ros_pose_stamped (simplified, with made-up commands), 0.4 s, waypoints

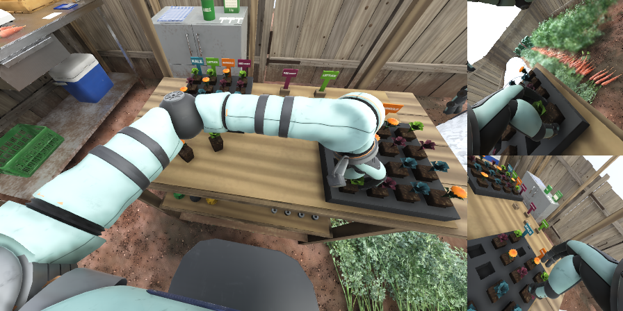R 447 -353 203, 0 0 -100, 97 26 0, 42, tips 13 12 104, 18 67 105, 4 67 105. L 364 -219 58, 1 0 -100, 2 100 0, 29, tips 13 -19 104, 18 -60 105, 3 -61 105. Base. Head 10 46. Camera 180 12 417, 52 12 -85, 17 -98 -4
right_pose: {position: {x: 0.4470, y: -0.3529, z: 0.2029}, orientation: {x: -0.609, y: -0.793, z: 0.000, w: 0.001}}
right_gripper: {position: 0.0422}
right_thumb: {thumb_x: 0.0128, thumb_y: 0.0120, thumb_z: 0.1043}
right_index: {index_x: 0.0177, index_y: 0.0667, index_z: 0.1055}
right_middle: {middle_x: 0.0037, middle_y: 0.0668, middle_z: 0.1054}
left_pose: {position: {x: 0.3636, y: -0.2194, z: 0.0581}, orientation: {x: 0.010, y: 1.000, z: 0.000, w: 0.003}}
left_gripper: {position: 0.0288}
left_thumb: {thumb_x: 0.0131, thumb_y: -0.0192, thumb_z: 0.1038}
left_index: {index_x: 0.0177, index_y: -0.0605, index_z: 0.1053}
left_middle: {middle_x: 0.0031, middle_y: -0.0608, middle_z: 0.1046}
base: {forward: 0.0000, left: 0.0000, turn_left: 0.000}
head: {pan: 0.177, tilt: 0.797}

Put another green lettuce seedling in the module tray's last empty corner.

right_pose: {position: {x: 0.4605, y: -0.3404, z: 0.2002}, orientation: {x: -0.611, y: -0.792, z: 0.000, w: 0.001}}
right_gripper: {position: 0.0322}
right_thumb: {thumb_x: 0.0128, thumb_y: 0.0172, thumb_z: 0.1043}
right_index: {index_x: 0.0177, index_y: 0.0614, index_z: 0.1055}
right_middle: {middle_x: 0.0037, middle_y: 0.0614, middle_z: 0.1054}
left_pose: {position: {x: 0.3635, y: -0.2197, z: 0.0576}, orientation: {x: 0.010, y: 1.000, z: 0.000, w: 0.003}}
left_gripper: {position: 0.0153}
left_thumb: {thumb_x: 0.0127, thumb_y: -0.0200, thumb_z: 0.1033}
left_index: {index_x: 0.0178, index_y: -0.0598, index_z: 0.1053}
left_middle: {middle_x: 0.0030, middle_y: -0.0608, middle_z: 0.1047}
base: {forward: 0.0001, left: -0.0001, turn_left: 0.000}
head: {pan: 0.175, tilt: 0.796}
